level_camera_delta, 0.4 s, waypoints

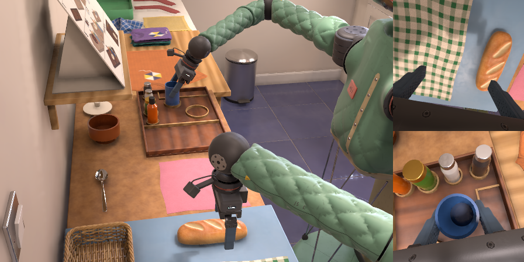R -82 843 1576, -52 85 -10, -19 0 98, 58. L 81 753 748, 0 100 0, -14 0 99, 110. Base. Camera 915, 1 55 84, 100 -2 0

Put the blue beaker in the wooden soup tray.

R500505500500500500494 L500500500500500500500 B500500500
